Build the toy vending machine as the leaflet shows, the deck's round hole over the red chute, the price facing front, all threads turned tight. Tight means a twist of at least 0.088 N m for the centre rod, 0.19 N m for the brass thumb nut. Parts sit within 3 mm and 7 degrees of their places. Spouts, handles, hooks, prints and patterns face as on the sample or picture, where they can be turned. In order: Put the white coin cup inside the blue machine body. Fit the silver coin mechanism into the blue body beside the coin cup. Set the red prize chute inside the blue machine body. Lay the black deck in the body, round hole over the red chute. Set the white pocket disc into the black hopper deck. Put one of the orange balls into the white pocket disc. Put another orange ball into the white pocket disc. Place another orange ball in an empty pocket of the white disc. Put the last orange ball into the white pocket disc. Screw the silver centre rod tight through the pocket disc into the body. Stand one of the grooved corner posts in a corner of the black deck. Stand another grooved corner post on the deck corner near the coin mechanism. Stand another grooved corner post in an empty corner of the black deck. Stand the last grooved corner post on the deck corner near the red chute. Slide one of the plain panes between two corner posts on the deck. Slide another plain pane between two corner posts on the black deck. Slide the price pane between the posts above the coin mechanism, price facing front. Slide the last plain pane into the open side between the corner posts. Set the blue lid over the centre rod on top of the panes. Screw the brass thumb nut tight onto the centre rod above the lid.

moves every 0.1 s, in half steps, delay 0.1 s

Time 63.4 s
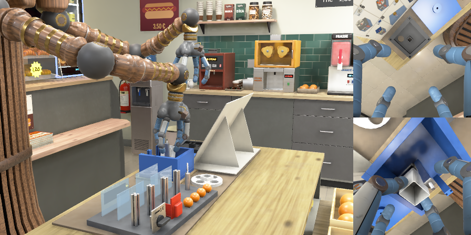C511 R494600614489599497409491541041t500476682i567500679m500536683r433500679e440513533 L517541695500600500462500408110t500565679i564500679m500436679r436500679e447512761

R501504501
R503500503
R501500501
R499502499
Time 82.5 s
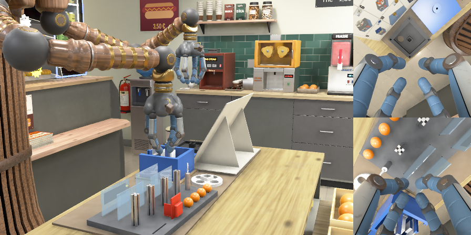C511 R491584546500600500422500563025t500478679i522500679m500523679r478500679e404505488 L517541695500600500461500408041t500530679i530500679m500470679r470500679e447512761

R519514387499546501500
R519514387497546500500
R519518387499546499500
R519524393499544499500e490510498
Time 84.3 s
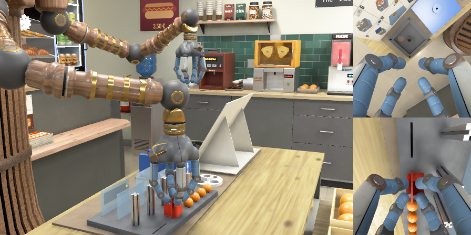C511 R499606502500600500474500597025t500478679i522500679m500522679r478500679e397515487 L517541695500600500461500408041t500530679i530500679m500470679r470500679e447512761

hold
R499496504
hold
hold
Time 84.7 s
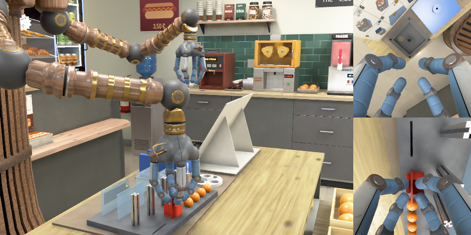C511 R499606502500600500474500597025t500478679i522500679m500522679r478500679e397515487 L517541695500600500461500408041t500530679i530500679m500470679r470500679e447512761

hold
Rt500505500i495500500m500495500r505500500
R499500501
Rt500505500i494500500m500494500r505500500
Rt500505500i494500500m500494500r506500500
Rt500505500i494500500m500494500r505500500
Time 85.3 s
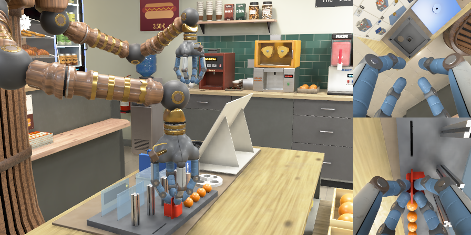C511 R500606503500600500474500597015t500483679i517500679m500518679r482500679e397515487 L517541695500600500461500408041t500530679i530500679m500470679r470500679e447512761

Rt500505500i494500500m500494500r506500500
Rt500500499i499500499m500498499r506500499
Rt500505497i492500495m500492495r507500496
Rt500512493i482500489m500482489r516500489
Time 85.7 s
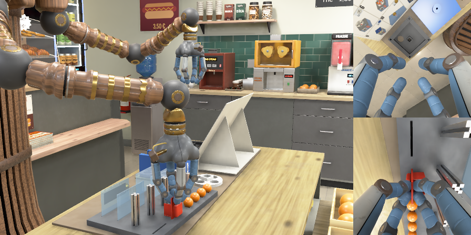C511 R500606502500600500474500597010t500485679i515500680m501515680r486500680e397515487 L517541695500600500461500408041t500530679i530500679m500470679r470500679e447512761

Rt500518489i474500483m499474483r524500483
Rt500518489i473499482m499474482r525501483
Rm499475483r524501484
R497488500 L497506503e503494500
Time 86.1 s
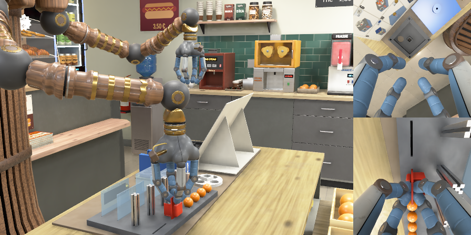C511 R500606502500600500474500597004t500488678i512501678m501512678r488499678e397515487 L517541695500600500461500408041t500530679i530500679m500470679r470500679e447512761

R497476500e513484499 L499518501e500484511
R499456501 L499536501e495476518
R499436501 L499554504e494476520
R497424508501506501500 L500572506e491470525
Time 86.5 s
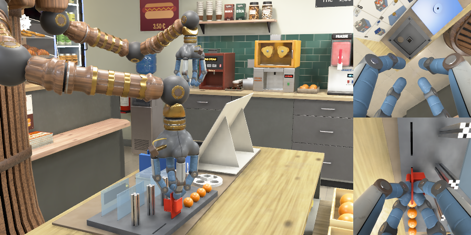C511 R500599502501600500474500597004t500488678i512501678m501512678r488499678e397510485 L517547695500600500462500408041t500530679i530500679m500470679r470500679e445507765

R494420520501516501500 L501590507e493474521
R487422538500532500500 L501602507e491504508
R481424561500550500500 L503612506e489540494
R476438576501564501500 L503614506e489556486
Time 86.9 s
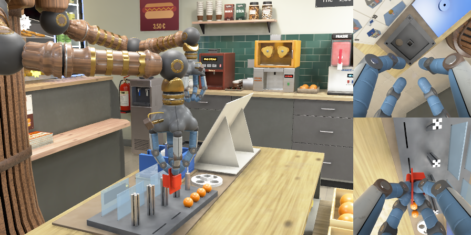C511 R498582508501600500492500600004t500488678i512501678m501512678r488499678e396504482 L518569696499600500462500408041t500530679i530500679m500470679r470500679e443508768

R476454582501570501500i475497483m498476484r523502484 L503614506e489556483
R476474585501572501500 L501612504e488560479
R475486586501572501500 L501606504e485566473
R473496584501572501500 L500592503e488556473
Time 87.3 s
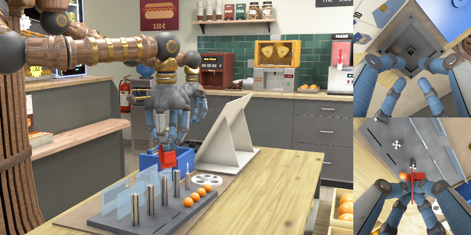C511 R493573526501600500545500590004t500488678i512500678m501512678r488499678e397507484 L519594697499600500462499408041t500530679i530500679m500470679r470500679e439521764

R475500583501572501500 L500574503e493538479
R475504583501572501500 L500554503e497524483
R475506583501574501500 L499536501
R473506584501574501500 L499518501
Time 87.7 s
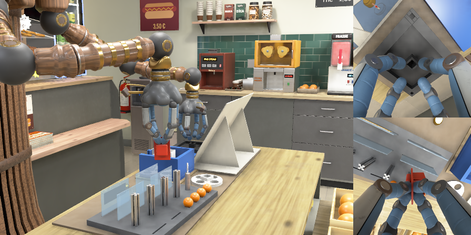C511 R488573545501600500585500552004t500488678i512500678m501512678r488499678e400516490 L520610697499600500462499408041t500530679i530500679m500470679r470500679e437527761

R473508584501572501500
R475506583500572500500
R473508582500572500500e523544544
R473508582501572499500e523544547
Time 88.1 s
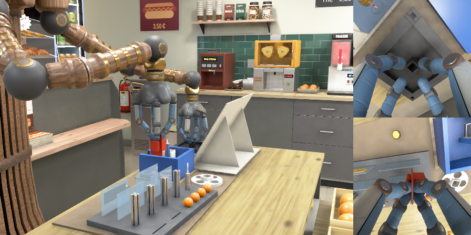C511 R483575564500600500600500499004t500488678i512500678m501512678r489499678e405526499 L520611698500600500461500408041t500530679i530500679m500470679r470500679e437528761

R475506583501572499500e523548553
R475506583500572500500e523548558
R473508582500572500500i474496483e520548564 L499498499
R475508580500570500500e523530553
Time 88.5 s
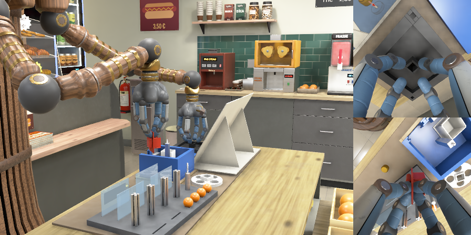C511 R477577582501600499584499446004t500488678i512500678m501512678r489499678e409537511 L520611698500600500462500408041t500530679i530500679m500470679r470500679e437528761

R476508576500568500500e535494530
R478508566501560499500e539470512
R481508555501550499500e538464505
R485508539503536500500e530470505
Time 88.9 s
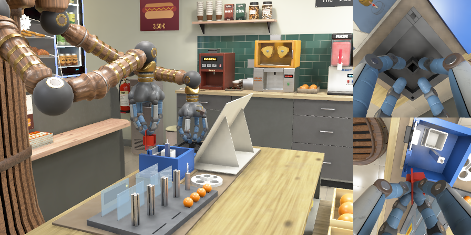C511 R473579598501600499549499413004t500488678i512500678m501512678r488499678e417534516 L520611698500600500461500408041t500530679i530500679m500470679r470500679e437528761

R491510522503522500500e517480500
R493510510503512500500e508488500
Re503496500
Rt501517489i474495483r523503485
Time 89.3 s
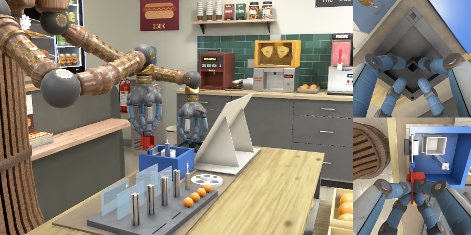C511 R471582603500600499534499406004t500488678i512500678m501512678r488499678e419531516 L520611698500600500461500408041t500530679i530500679m500470679r470500679e437528761

hold
hold
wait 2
R499500496 L497496497
hold
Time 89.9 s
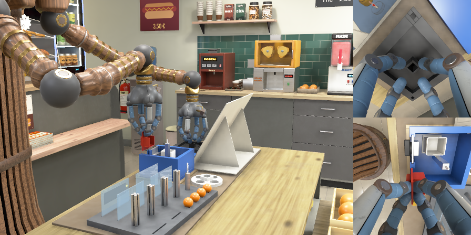C511 R471582603500600500535500406004t500488678i512500678m501512678r488499678e418531515 L520611697500600500462500408041t500530679i530500679m500470679r470500679e437528761

hold
R496498499
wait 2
R497502497499500499500e504492499
R497506497500500497500e506484494
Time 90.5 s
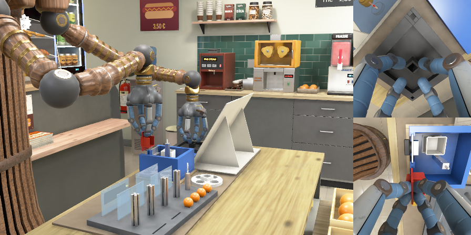C511 R471582603500600500535500406004t500488678i512500678m501512678r488499678e418531515 L520611697500600500461500408041t500530679i530500679m500470679r470500679e437528761

R496510499500500497500e504480487
R496512499e506482492
R497514497t501517489i474494482m497476484r523504485e503494497
R499520499e497506500
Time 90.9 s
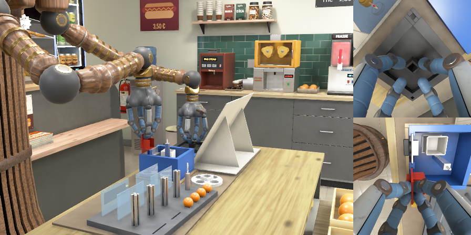C511 R471585603502600499535499406004t500488678i512500678m501512678r488499678e419527513 L520611697500600500461500408041t500530679i530500679m500470679r470500679e437528761

R499532499e493514504
R499540499e490516504
R497546497e490518504
R496548499e490520504
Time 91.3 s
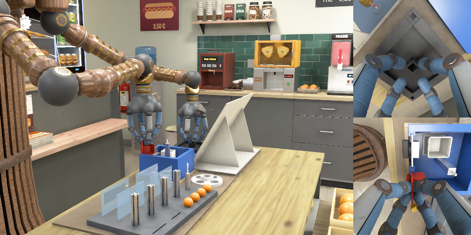C511 R471593603502600499535499406004t500488678i512500678m501512678r488499678e417531514 L520611697500600500461500408041t500530679i530500679m500470679r470500679e437528761

R497542500t501517489e491518506
R497534497t501517489e493512504
R497520497t501517489i474493482
R497512500t501517489
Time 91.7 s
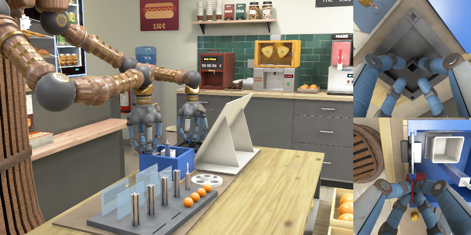C511 R471602603502600500535499406004t500488678i512500678m501512678r488499678e415534514 L520611697500600500461500408041t500530679i530500679m500470679r470500679e437528761

Rt501517489
Rt501517489m496477485
R497500497t501517489
Rt501517489
Rt501517489 L497498497
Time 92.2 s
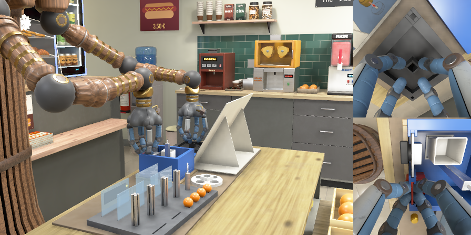C511 R471602603502600499535499406004t500488678i512500678m501512678r488499678e415534514 L520611697500600500461500408041t500530679i530500679m500470679r470500679e437528761

Rt501517489 L497504494
Rt501517489 L497512494501502499500
Rt502517489 L497518497
Rt502517489 L497522497
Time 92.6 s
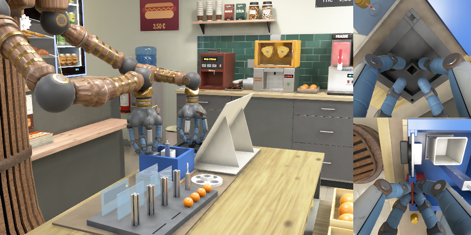C511 R471602603502600499535499406004t500488678i512500678m501512678r488499678e415534514 L520614697500600500461500408041t500530679i530500679m500470679r470500679e437529760

Rt502517489 L497518497500500500500
Rt502517489r522504485 L497512497
Rt502517489
Rt502517489i474493482
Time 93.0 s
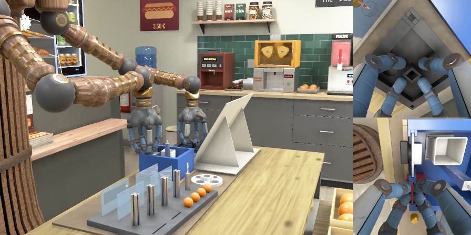C511 R471602603502600499535499406004t500488678i512500678m501512678r488499678e415534514 L520617697500600500461500408041t500530679i530500679m500470679r470500679e437531759

Rt502517489 L499498499
Rt502517489
Rt501513492i480496487m497482489r517503489 Lt500497500i498500500m500502500r502500500
Rt500505498i493498497m499494497r506501497 Lt500491500i492500500m500508500r508500500
Rt500499500i501500500m500501500r499500500 Lt500488500i488500500m500512500r512500500
Rt500499500i501500500m500501500r499500500 Lt500497499i497500499m500503499r503500499
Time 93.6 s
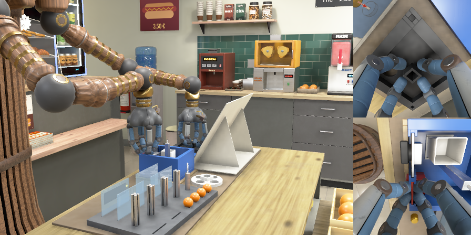C511 R471602603502600499535499406006t500487679i513500679m501513679r487499678e415534514 L520617697500600500461500408027t500523679i524500679m500476679r476500679e437531759

Rt500498499i501500499m500502499r498500499 Lt500494497i491500496m500509496r509500496
Rt500498499i502499499m499503499r498501499 Lt500489493i484500490m500517490r517500490
Rt500495500i505499500m499506500r495501500 Lt500481489i474500484m500527484r526500484
Rt500494500i506499500m498508501r494502501 Li475500484m500526484r525500484
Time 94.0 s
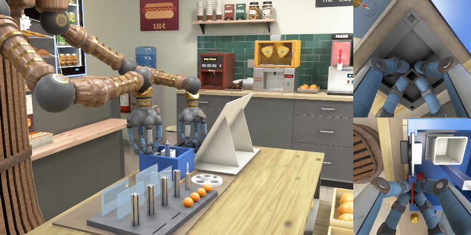C511 R471602603502600499535499406010t500484678i516500678m502513677r485499678e415534514 L520618697500600500461500408021t500520677i520500677m500480677r480500677e437531759

Rt500495501m497510502r495501501
Rt500498501i502500500m497510503 Li476500485
Rm497511504 L496494499r524500485
R497490497t500501500m496511504 L496482499e508488500
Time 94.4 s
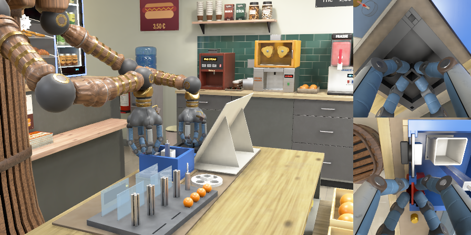C511 R471602603502600499535498406017t500479679i520500679m502516676r480500679e415534515 L520617697500600500461500408020t500519677i520500677m500480677r480500677e437531759

R497476494m496511505 L497468497e511482503
R499464493 L499452493500506500500e514478503
R503460492501494499500 L495442486500514500500e517474503
R513462479500482500500m499501501 L488440470500530500500e523470498
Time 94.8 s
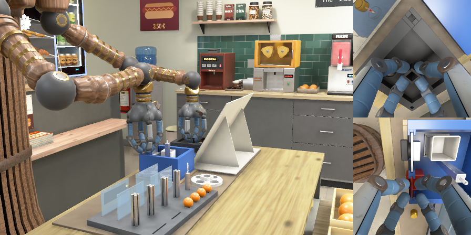C511 R472596602502600500537499407026t500480679i520500679m498526681r480500679e416531513 L519608695500600500456500410020t500519677i520500677m500480677r480500677e438526761

R522470462501470501500m501495499 L482442450500546500500e530468491
R538476444501458501500m502494498 L480448436500558500500e536466482
R546480430500448500500 L478456429501566501500e539466477
R554484420500440500500m501497499 L477462428501570501500e540468469
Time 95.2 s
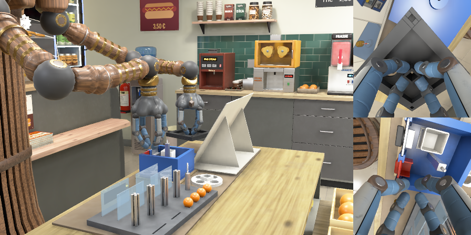C511 R480590591502600500563499423022t500480679i520500679m500521679r480500679e417521506 L515598683500600500423500437020t500519677i520500677m500480677r480500677e444519759

R556488417500434500500 L477466428500570500500e537470469
R559488415500432500500 L477466428499570501500e537470467
R558488416500432500500 L476468429499570501500e539470462
R558490416500432500500 L476470429500570500500e536470462
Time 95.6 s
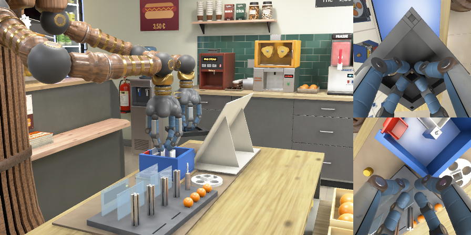C511 R493588572501600501593500464020t500480679i520500679m500520679r480500679e417510500 L511591666500600500401500486020t500519677i520500677m500480677r480500677e452512753

R556494415499432499500 L476472429500570500500e536474457
R556496417499434499500 L477472430499568501500e535474455
R555498419499434499500 L478474432499566501500e533474454
R555506422499434499500e520472509 L477474433500566500500e532476450
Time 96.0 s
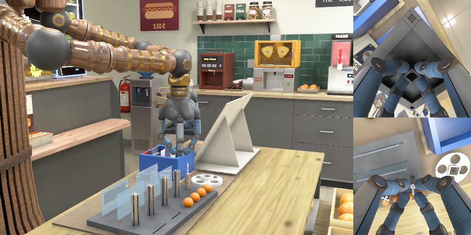C511 R506587553500600501599500515020t500480679i520500679m500520679r480500679e418502498 L506585651500600500408500539020t500519677i520500677m500480677r480500677e459505744

R553516423499436499500e522476514 L477474433500566500500e530478448
R552530424499440499500e524494522 L478474432500568500500e529476447
R546546433499444499500e525514529 L477474430499568501500e528474442
R533554451497456497500e522524531 L477478430499568501500e525480442
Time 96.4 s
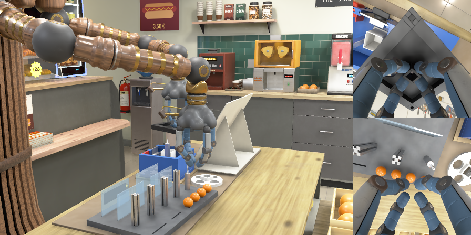C511 R518594536499600501582500558020t500480679i520500679m500520679r480500679e422500501 L501580635500600500440500580020t500519677i520500677m500480677r480500677e466500733

R520554469497472497500e518528530 L477480430499570499500e524482441
R510544487497486497500e514526526 L476486432499570499500e521484438
R500530497499494499500e511520520 L476490432500570500500e518488435
R497514503 L477494433499568501500e515494435
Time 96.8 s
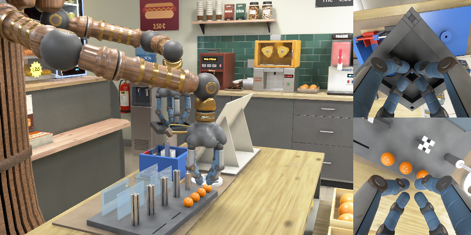C511 R522604531499600501572500569020t500480679i520500679m500520679r480500679e424505505 L496577619500600500490500600020t500519677i520500677m500480677r480500677e470496720

R497504503 L477498436497564500500e512496438
L481502446499556499500e509496444
L485506456499546499500e506500452
L489514472499532499500e503506463
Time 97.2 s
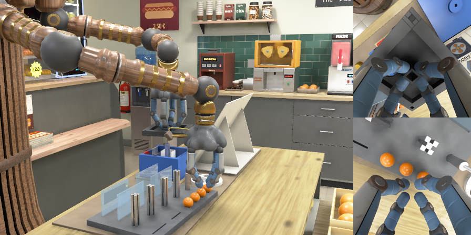C511 R522605531500600500572500569020t500480679i520500679m500520679r480500679e424505505 L493578606500600500533500594020t500519677i520500677m500480677r480500677e472494708

L492522486500518500500
L496524496500508500500
L496522499
L496512501
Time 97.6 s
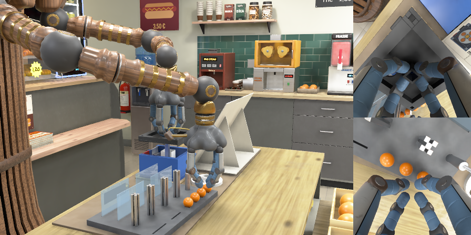C511 R522605531500600500573500569020t500480679i520500679m500520679r480500679e424505505 L492584604500600500542500591020t500519677i520500677m500480677r480500677e472497705

L497502503
hold
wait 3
R498496507 L500496506
hold
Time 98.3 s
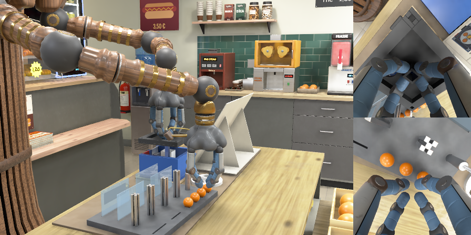C511 R522605531500600500573500569020t500480679i520500679m500520679r480500679e424505505 L492585604500600500542500591020t500519677i520500677m500480677r480500677e472497705

L497498506500502500500
R497496503
hold
L499496501
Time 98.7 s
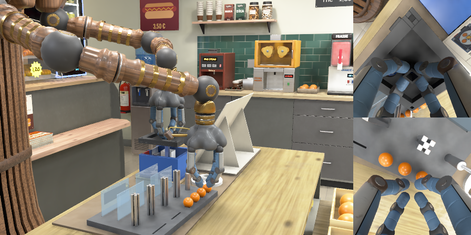C511 R522605532500600500573500569020t500480679i520500679m500520679r480500679e424505505 L492585604500600500542500591020t500519677i520500677m500480677r480500677e472498706

hold
L499498501
L499502501
L497506503
L497508503
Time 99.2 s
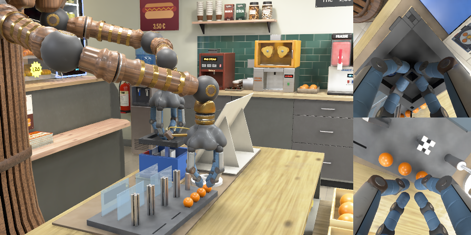C511 R522605532500600500573500569020t500480679i520500679m500520679r480500679e424505505 L492586604500600500542500591020t500519677i520500677m500480677r480500677e472498705

L497510503
L497510503
L499508504
L500508503
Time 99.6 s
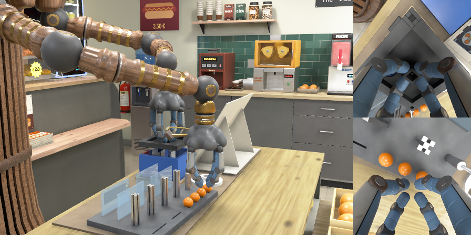C511 R522605532500600500573500569020t500480679i520500679m500520679r480500679e424505505 L492588604500600500542500591020t500519677i520500677m500480677r480500677e472500705

L499508501
L496508501
L497508503
L497508503
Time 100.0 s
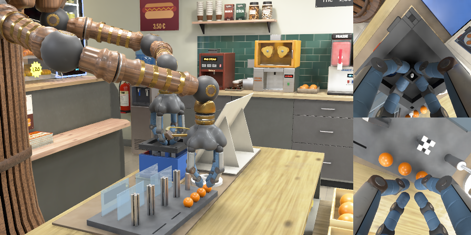C511 R522605532500600500573500569020t500480679i520500679m500520679r480500679e424505505 L492591604500600500542500591020t500519677i520500677m500480677r480500677e471501705

L497506503e500502494
L497506503e500502494
L500508503e497508497
L499508501e497508494
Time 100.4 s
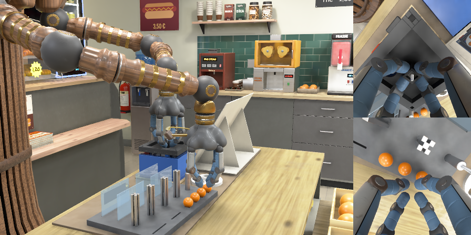C511 R522605532500600500573500569020t500480679i520500679m500520679r480500679e424505505 L492593604500600500542500591020t500519677i520500677m500480677r480500677e471502704

L497508503e499506493
L497508503t500483490i477499486m499525484r524501485e499506496
L499506504e499506496
Le499504496
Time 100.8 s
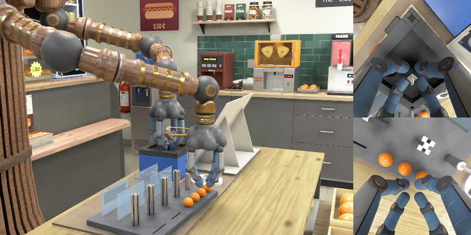C511 R522605532500600500573500569020t500480679i520500679m500520679r480500679e424505505 L492596604500600500542500591020t500519677i520500677m500480677r480500677e471503704

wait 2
Rt500499500i501500500m500501500r499500500 Lt500484491i479500488m500523486r522500487
Rt500493500i507500500m500507500r493500500 Lt500493496i490500495m500511494r510500495
Rt500488500i512500500m500513500r488500500 Lt500501500i501500500m500500501r500500501
Rt500487500i513500500m500513500r487500500 Lt500501500m500499500r499500500
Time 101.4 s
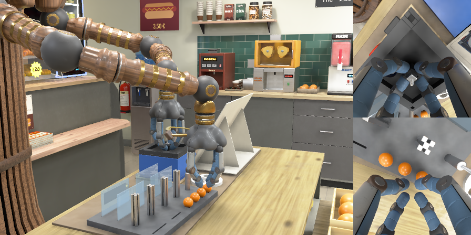C511 R522605532500600500573500569027t500476679i523500678m500523679r477500678e424505505 L492596604500600500542500591021t500520677i520500677m500480677r480500677e471503704

Rt500492500 Lt500502500i501500500m500498500r498500500
Li501500499m500498499r498500499
L499500501t500503499i503500499m500496499r496500499
Lt500511500i512500500m500489500r488500500
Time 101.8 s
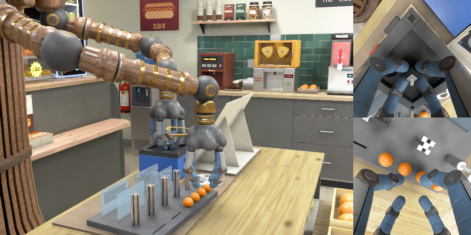C511 R522605532500600500573500569048t500466679i534500678m500534679r466500678e424505505 L492596604500600500542500591026t500522678i522500677m500477677r477500677e471503704

Lt500513501i515500501m500487501r487500501
L497498503i512500502m500489502r489500502
Lt500505501i506500502
Lt500503501
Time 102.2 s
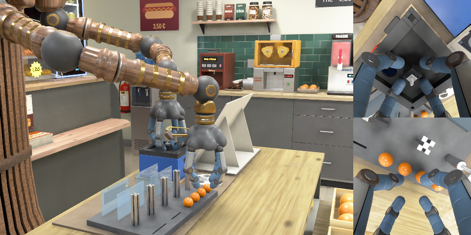C511 R522605532500600500573500569048t500466679i534500679m500534679r466500678e424505505 L492596604500600500542500591050t500535678i536500678m500465678r465500678e471503704

hold
R501490507
R505482514
R511478531
R519480551 Lt500501500
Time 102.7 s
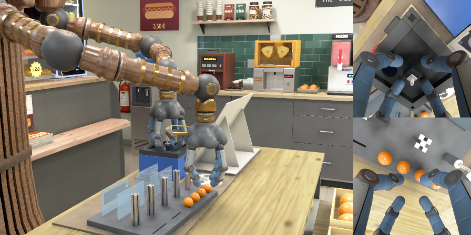C511 R523603534500600500573500569048t500466679i534500679m500534679r466500678e426504506 L492596604500600500542500591053t500536679i536500679m500464679r464500679e471503704

R524488574
R525500592e547502563 Lt500501500
R521510605e548504570 L497490503m500499500
R514514612e541512571 L497478503
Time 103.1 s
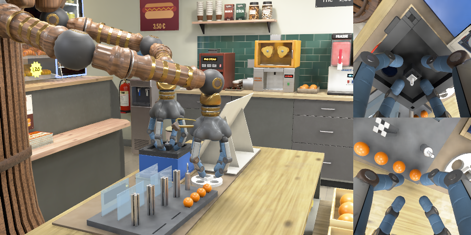C511 R529602551499600500573500569048t500466679i534500679m500534679r466500678e435504518 L492595604500600500542500591054t500537679i536500679m500464679r464500679e471503704

R503520609e534516567 L499460504
R493522599 L500446506
R489524583 L504442518
R486526563 L509450535t500499500e502472534
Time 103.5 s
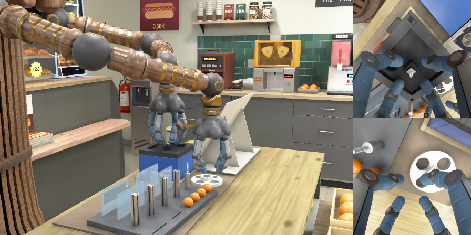C511 R529607574499600500573500569048t500466679i534500679m500534679r466500678e440507529 L492586605500600500542500591055t500537679i537500679m500463679r464500679e472498707

R488524542 L519464560e498478552
R493520524 L527480582e492488566
R496512510 L532498599e485496579
R497504503 L537510607500498500500e480500580
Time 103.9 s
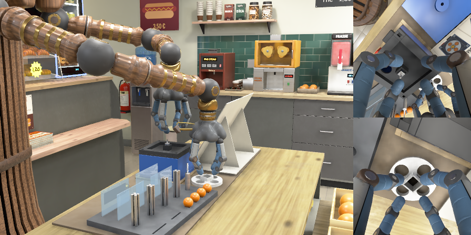C511 R528612582500600500573500569048t500466679i534500679m500534679r466500678e441510532 L498580620500600500542500591054t500536679i537500679m500463679r464500679e470494722

L535518608e476504579
L535522608e473510573
L535524605e472512566
L535528605e471510562
